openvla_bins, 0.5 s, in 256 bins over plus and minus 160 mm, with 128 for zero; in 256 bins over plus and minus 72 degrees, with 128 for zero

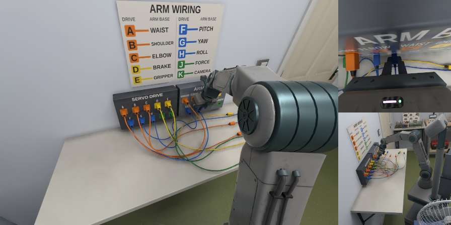R 155 -20 711, -17 46 87, 94 -19 28, 15. Base. Head 6 36. Camera 464, 0 -81 -58

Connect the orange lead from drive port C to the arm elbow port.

133 125 112 128 129 129 60 129 128 128 128 128
